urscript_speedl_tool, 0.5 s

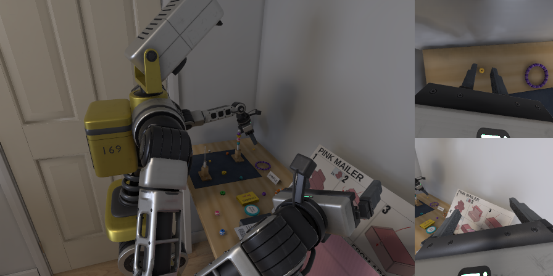R 233 271 363, 72 7 69, 65 -41 -64, 110. L 256 594 1198, 47 88 -1, -1 0 -100, 31. Base. Camera 648, 0 44 90, 100 0 0

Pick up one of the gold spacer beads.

speedl(in_tool([0.000, 0.000, 0.000, 0.00, 0.00, 0.00]), a=5) # right
rq_move(0) # right
speedl(in_tool([-0.010, -0.001, 0.021, 0.00, 0.00, 0.00]), a=5) # left
rq_move(183) # left
set_base([0.000, 0.000, 0.000])
